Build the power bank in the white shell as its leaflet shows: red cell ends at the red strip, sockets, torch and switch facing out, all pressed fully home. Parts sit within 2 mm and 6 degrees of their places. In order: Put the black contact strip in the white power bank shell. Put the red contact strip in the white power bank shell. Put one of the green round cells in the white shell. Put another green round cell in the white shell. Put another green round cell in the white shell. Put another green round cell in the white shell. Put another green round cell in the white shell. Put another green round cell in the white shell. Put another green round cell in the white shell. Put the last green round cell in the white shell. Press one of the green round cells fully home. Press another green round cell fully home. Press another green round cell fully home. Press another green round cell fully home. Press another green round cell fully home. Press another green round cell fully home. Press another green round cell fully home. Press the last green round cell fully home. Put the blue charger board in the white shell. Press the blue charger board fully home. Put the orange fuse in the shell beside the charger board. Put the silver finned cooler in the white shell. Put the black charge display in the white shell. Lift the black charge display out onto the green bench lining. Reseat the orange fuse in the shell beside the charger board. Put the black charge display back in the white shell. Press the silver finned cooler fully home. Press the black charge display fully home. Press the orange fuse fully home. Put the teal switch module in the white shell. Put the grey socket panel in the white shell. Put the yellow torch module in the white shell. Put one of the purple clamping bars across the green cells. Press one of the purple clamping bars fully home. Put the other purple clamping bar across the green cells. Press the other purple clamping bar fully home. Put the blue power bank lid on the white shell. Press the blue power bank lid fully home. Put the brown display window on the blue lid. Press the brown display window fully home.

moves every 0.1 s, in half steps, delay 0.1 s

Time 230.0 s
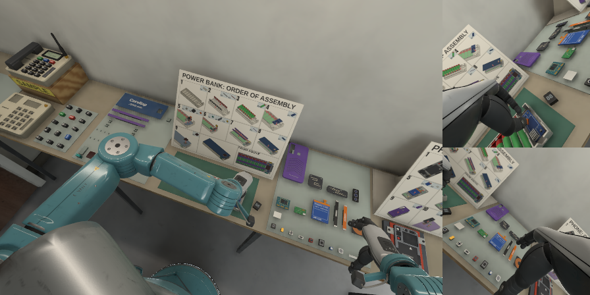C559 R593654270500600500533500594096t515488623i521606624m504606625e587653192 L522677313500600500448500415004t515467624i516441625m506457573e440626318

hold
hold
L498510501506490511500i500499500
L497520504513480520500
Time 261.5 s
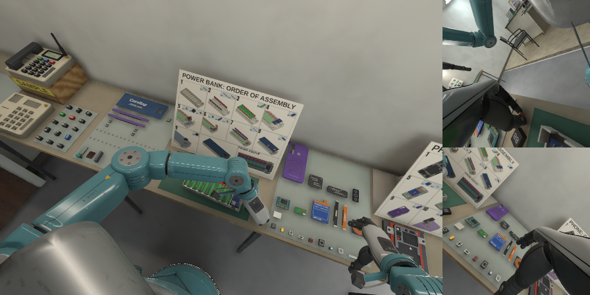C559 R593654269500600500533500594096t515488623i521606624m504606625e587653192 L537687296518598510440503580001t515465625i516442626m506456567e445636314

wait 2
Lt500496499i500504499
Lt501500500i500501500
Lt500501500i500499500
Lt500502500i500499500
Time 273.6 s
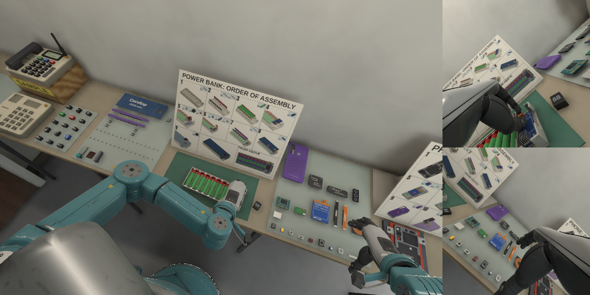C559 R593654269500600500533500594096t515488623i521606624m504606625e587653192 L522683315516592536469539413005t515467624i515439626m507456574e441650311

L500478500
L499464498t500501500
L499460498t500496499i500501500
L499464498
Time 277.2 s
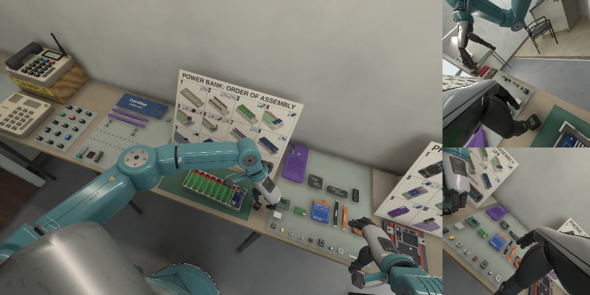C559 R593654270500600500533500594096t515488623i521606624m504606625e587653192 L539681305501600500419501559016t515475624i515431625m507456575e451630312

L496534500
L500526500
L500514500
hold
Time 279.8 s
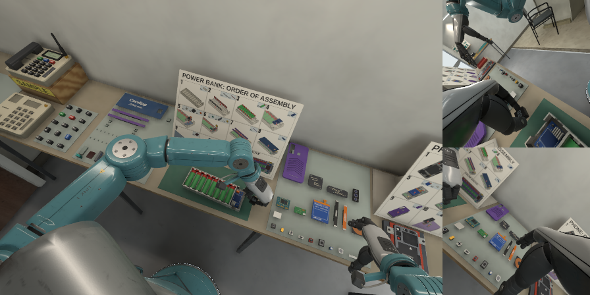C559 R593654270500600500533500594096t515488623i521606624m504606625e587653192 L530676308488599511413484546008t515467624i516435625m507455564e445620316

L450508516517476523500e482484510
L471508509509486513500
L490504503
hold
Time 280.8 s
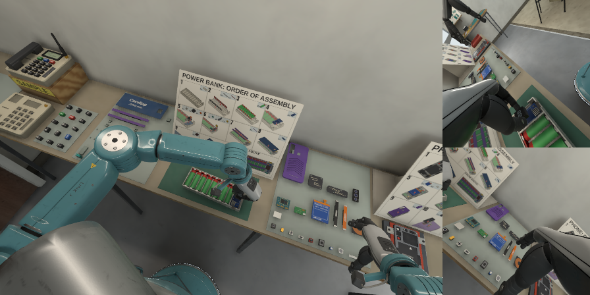C559 R593654269500600500533500594096t515488623i521606624m504606625e587653192 L522677311476596516410472534008t515467624i516435625m507455564e442618318

L498520501492500498500
L497520499491500496500
L499516498
L500510500t501495499i501505499
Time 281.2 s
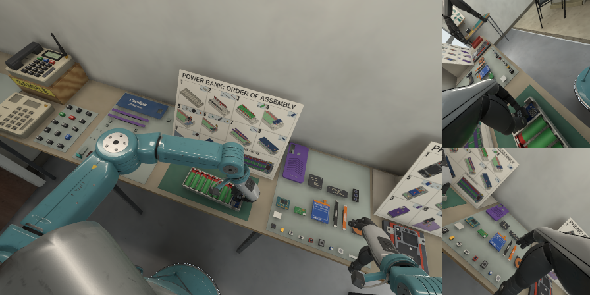C559 R593654270500600500533500594096t515488623i521606624m504606625e587653193 L522681311478597510410476536008t515467624i516435625m507455564e441622318

L500506500t500498500i500502500
Lt500501500i500499500
Lt500501500i500499500
Lt500502500i500498500
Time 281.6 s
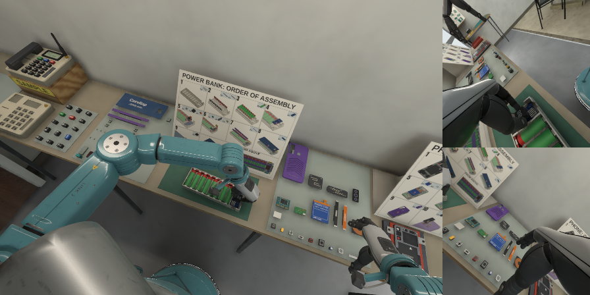C559 R593654269500600500533500594096t515488623i521606624m504606625e587653193 L522682311478597510410475536009t515468624i515433626m507455564e441623318

Lt500503500i500498500
Lt500505500i500496500
Lt500506500i500497500
Lt500506500i500500499m500501503
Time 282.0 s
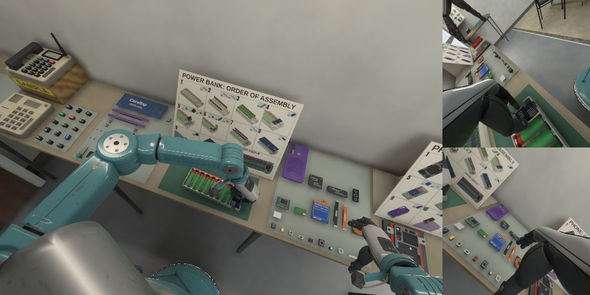C559 R593654270500600500533500594096t515488623i521606624m504606625e587653193 L522682311478597511410475536015t515473624i515429626m507455564e441623318

Lt500503500i500501500m500501505
Lm499500506
Lm499500506
Lm500500502
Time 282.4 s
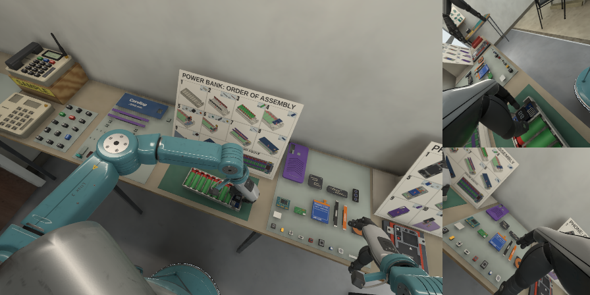C559 R593654270500600500533500594096t515488623i521606624m504606625e587653193 L522682311478597511410475536018t515476624i515430626m506456571e441623318

Lt501501500m500500502
Lm500500502
L500498500
L500486500497494495500m500500502
L498476501496486489500
L497478504494474481500
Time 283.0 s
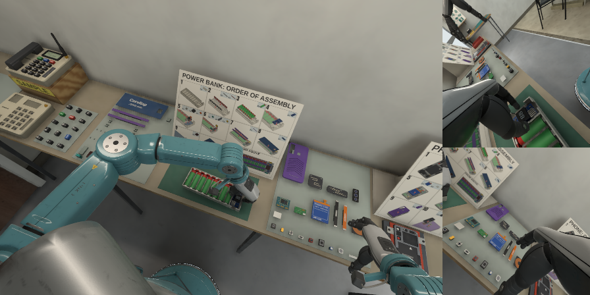C559 R594654269500600500533500594096t515488623i521606624m504606625e587653192 L522679311481598508407480532018t515476624i515430626m506456574e438622320

L495486503490464474500
L496490500492466473500
L496494500495474478500
L498496501
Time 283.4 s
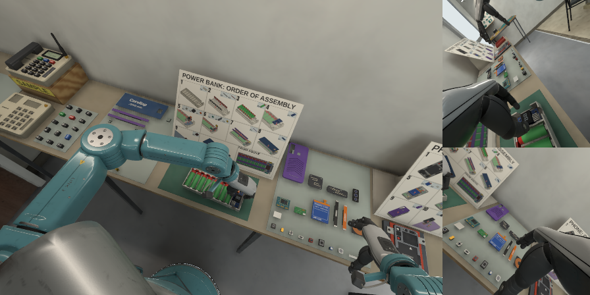C559 R593654270500600500533500594096t515488623i521606624m504606625e587653193 L522677311497600501401497512018t515476624i516430626m506456574e427624323

L500500500498496496500
hold
hold
hold
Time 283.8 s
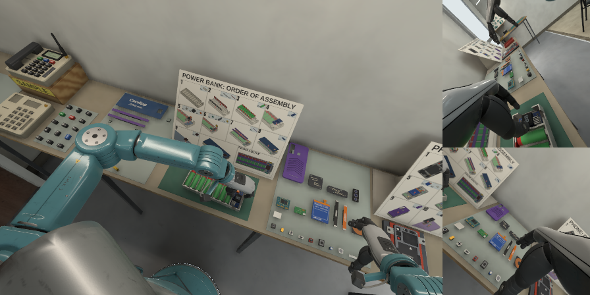C559 R593654270500600500533500594096t515488623i521606624m504606625e587653193 L522677311500600500400500508018t515476624i515430626m506456574e426624323

Lt515495500i499489500m500501504
Lt540474492i500467497m498491530
Lt550455477i504444485m496449551
Lt536440461i509444476m498404531
Lt502440455i509462477m500404500
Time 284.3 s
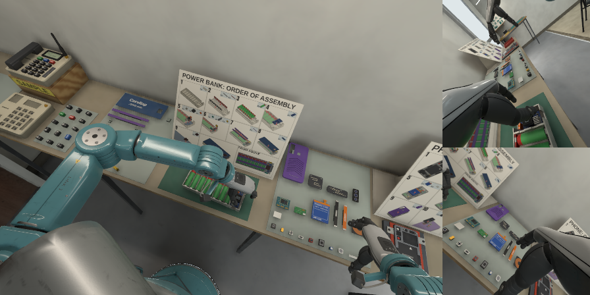C559 R593654270500600500533500594096t515488623i521606624m504606625e587653193 L522677311500600500400500508023t562446612i517386619m503431620e427624323

Lt488461470i508481485
Lt492485488i504495496
Lt498501501i498510510m500500499
Lt499514510i491540526m499542518
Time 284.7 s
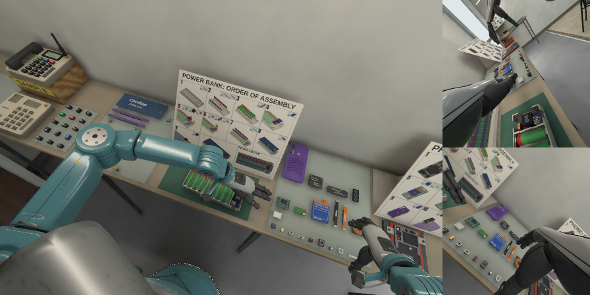C559 R593654270500600500533500594096t515488623i521606624m504606625e587653193 L522677311500600500400500508029t561399576i526359601m504351608e427624323

Lt488527513i491570526m500588503
Lt476539508i495577513m502594467
Lt466541495i499551501m503560450
Lt475531493i501523497
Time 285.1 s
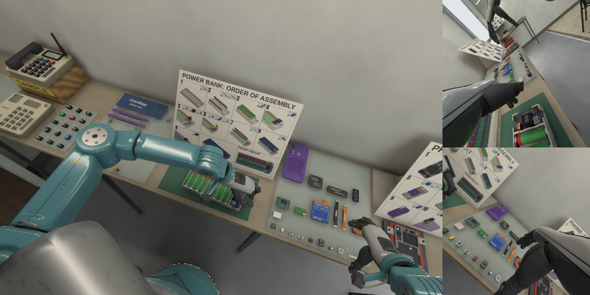C559 R593654270500600500533500594096t515488623i521606624m504606625e587653193 L522677311500600500400500508000t543430589i516435628m505449599e427624323

Lt486516494i500506499
Lt495506497m500501496
L498500501499498498500
L494502497498486492500t497503498i501505499m500500499
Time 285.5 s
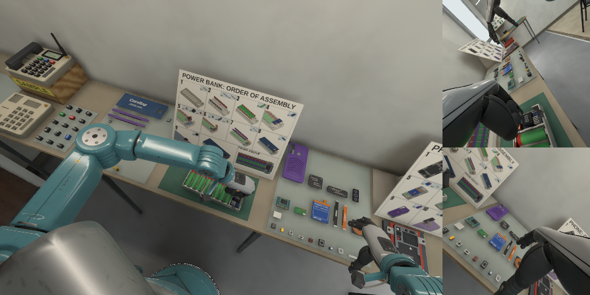C559 R594654269500600500533500594096t515488623i521606624m504606625e587653193 L522677311500600500400500508000t524453581i516448626m506457575e426624323

L487504493497472486500
L483506489496458480500
L479508486497450474500
L477510483500446470500
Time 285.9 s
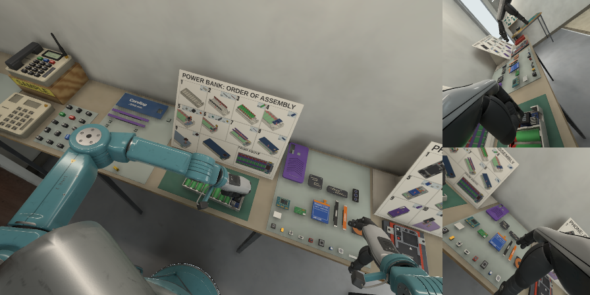C559 R593654270500600500533500594096t515488623i521606624m504606625e587653193 L519678308515599500403514480000t521456580i518453624m506457574e418630324

L480508484502448470500
L484504488502458474500
L491502491504468482500
L495502496504482491500
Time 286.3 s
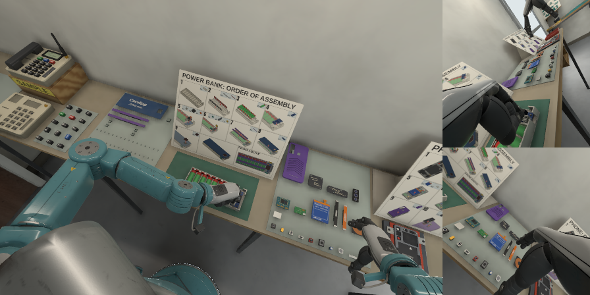C559 R593654269500600500533500594096t515488623i521606624m504606625e587653193 L516679306531595507417530453000t521456580i518454624m506457574e413644321

hold
hold
L500502500500500500500
hold
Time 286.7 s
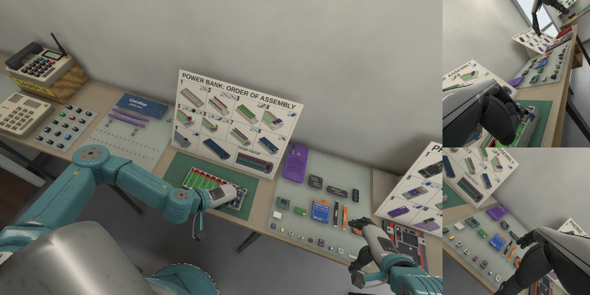C559 R593654270500600500533500594096t515488623i521606624m504606625e587653193 L516679306533594510420533449000t521456580i518454624m506457574e414645320

hold
hold
L500508500
L501518502498498501500
L501520502
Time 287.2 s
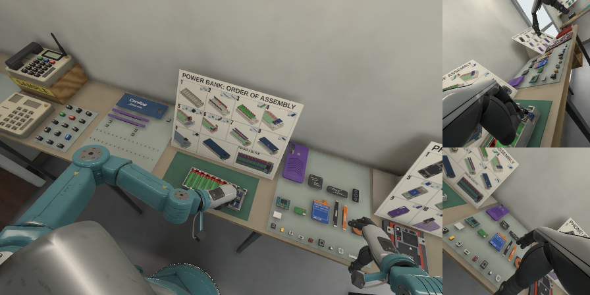C559 R593654269500600500533500594096t515488623i521606624m504606625e587653193 L516680306533594510420533449000t521456580i518454624m506457574e413647320

L500514500e499502498
L500512500
L500516500
L498522501i499498501
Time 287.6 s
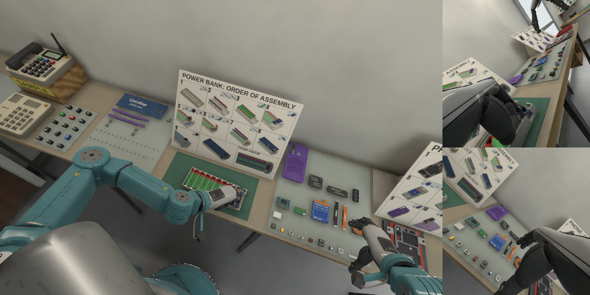C559 R593654269500600500533500594096t515488623i521606624m504606625e587653192 L516682306533594510421533449000t521456580i518454624m506457574e413647319

L498526501
L500526500499500503500i499497501
L501524502
L501516502
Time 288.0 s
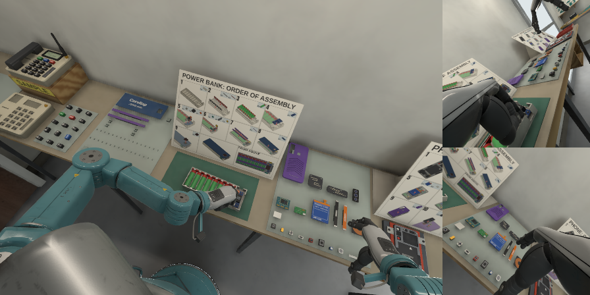C559 R593654269500600500533500594096t515488623i521606624m504606625e587653192 L516683306534593511421535449000t521456580i517453624m506457574e413648319

L498504501i499497501
L501494502
L502486504
L508482510
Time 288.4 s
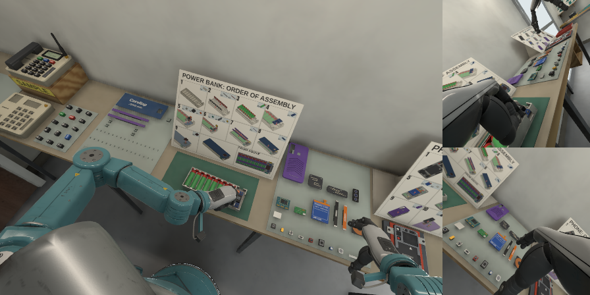C559 R594654270500600500533500594096t515488623i521606624m504606625e587653192 L516682306532594510421533449000t521456580i517451625m506457574e413646320

L514486517i500501500
L516492521e509484504
L514494517e507486505
L508496511i500501500
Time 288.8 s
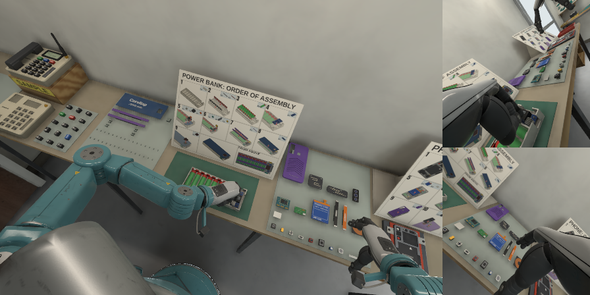C559 R594654270500600500533500594096t515488623i521606624m504606625e587653192 L518679310532594510421533449000t521456580i517452625m506457574e415643321

hold
hold
hold
hold
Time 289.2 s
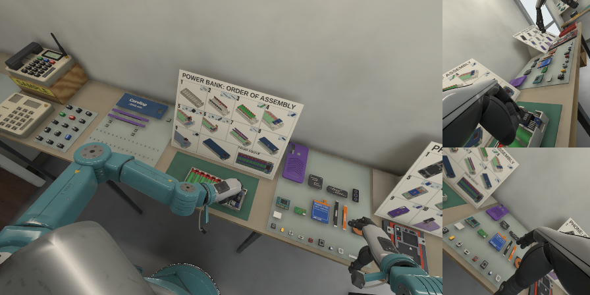C559 R593654270500600500533500594096t515488623i521606624m504606625e587653192 L519679311532594510421533449000t521456580i517453624m506457574e415643321

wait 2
L508510498
L515518494
L511516494
L504510498502502499500
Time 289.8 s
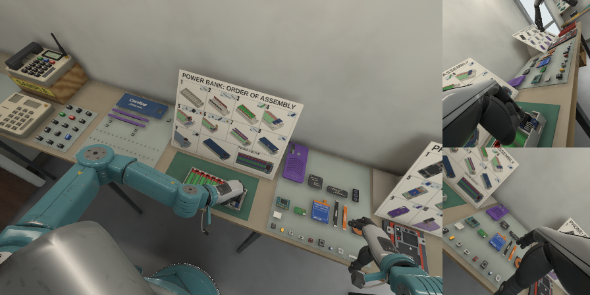C559 R594654270500600500533500594096t515488623i521606624m504606625e587653192 L521681310532594510421532449000t521456580i517453624m506457574e417645320

L498504501502510499500
L498502501500518500500
L499498503
L498494501i500498501
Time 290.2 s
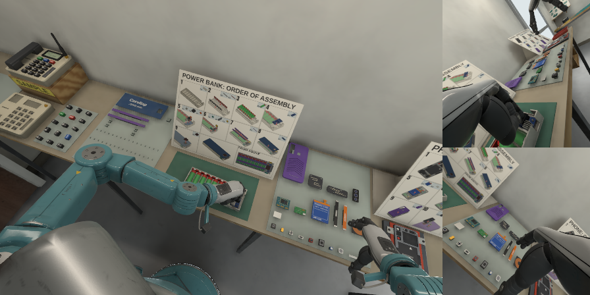C559 R593654270500600500533500594096t515488623i521606624m504606625e587653192 L521682310533594507417533456000t521456580i517453624m506457574e415644321

L493486504500492500500
L489482506500484500500i500499500
L491488505500486500500
hold
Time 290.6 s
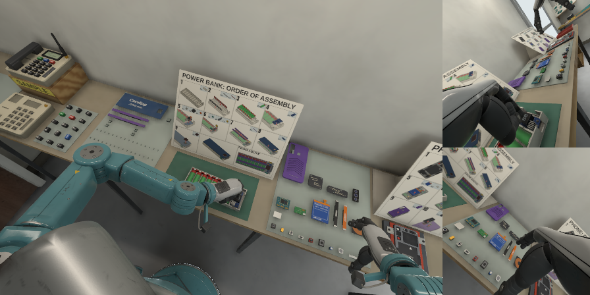C559 R593654269500600500533500594096t515488623i521606624m504606625e587653192 L519679311533594510420533449000t521456580i517452624m506457574e415644321

L500500500500498500500
hold
L500500500
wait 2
L500510500
L500518500
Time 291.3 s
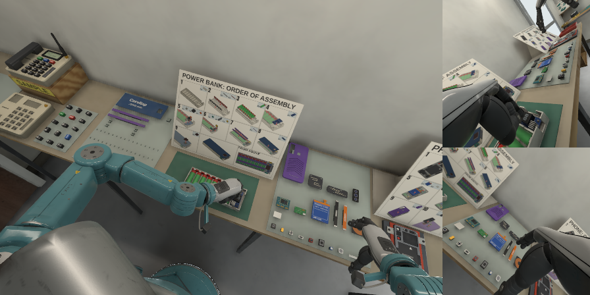C559 R593654270500600500533500594096t515488623i521606624m504606625e587653192 L519679311533594510421533449000t521456580i517452624m506457574e415644320

L500518500
L500514500e499502498
L500514500e499500498
L499516498i499497501
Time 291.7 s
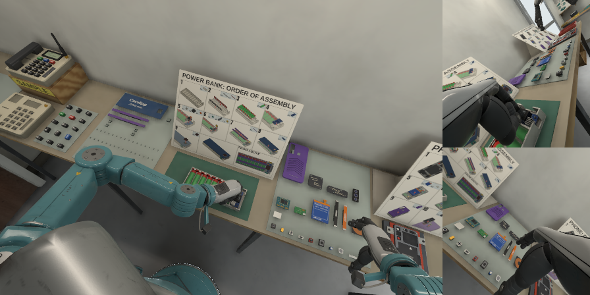C559 R593654269500600500533500594096t515488623i521606624m504606625e587653192 L519682311533594510421534449000t521456580i517452624m506457574e415645320

L499522498
L500526500
L500526500
hold
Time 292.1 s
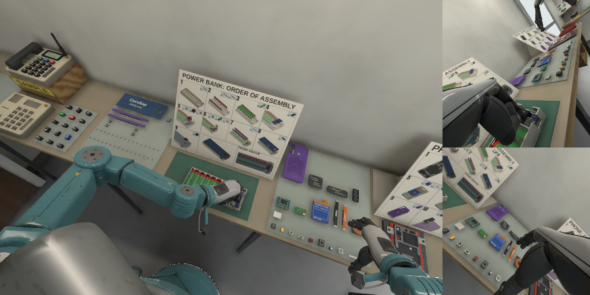C559 R593654269500600500533500594096t515488623i521606624m504606625e587653192 L519682311534593511421535449000t521456580i517452624m506457574e415646320

L500520500497500504500i500498501
L500512500
L500506500i500499500
L502498499i500501499
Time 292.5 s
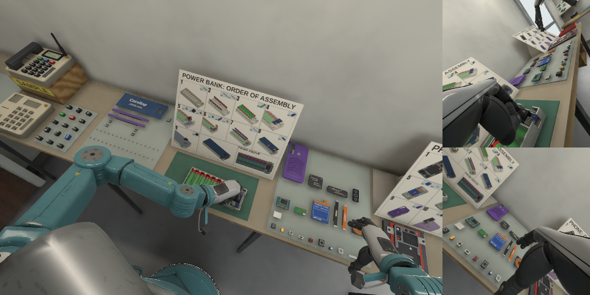C559 R593654269500600500533500594096t515488623i521606624m504606625e587653192 L519682311533594510421534449000t521456580i517452625m506457574e415646320

L502492499i500502499
L501486502i500501500
L501488513
L502492524i500499501
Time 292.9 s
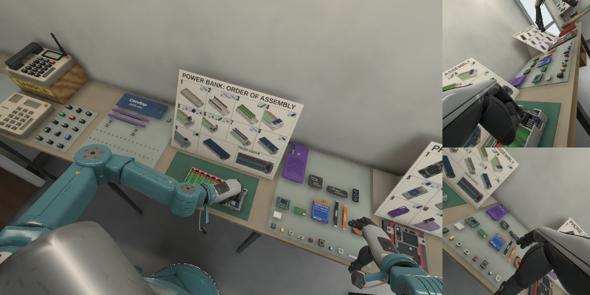C559 R593654269500600500533500594096t515488623i521606624m504606625e587653192 L519680312533594510421533449000t521456580i517453624m506457574e415644320

L504496528
L504496523
L502498512
L501500506
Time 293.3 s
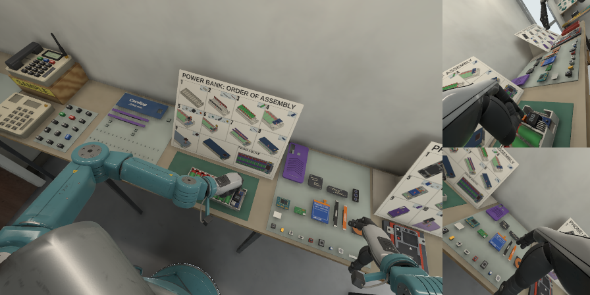C559 R593654270500600500533500594096t515488623i521606624m504606625e587653192 L520679316533594510421533449000t521456580i518453624m506457574e414643321

hold
hold
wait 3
L503508496
L506516494e506504499
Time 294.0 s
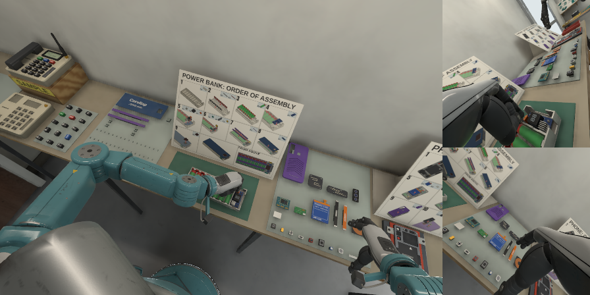C559 R593654270500600500533500594096t515488623i521606624m504606625e587653192 L520680316533594510421533449000t521456580i518453624m506457574e414643321

L504516495
L502508499
L500504500500492500500
L501502497500482500500
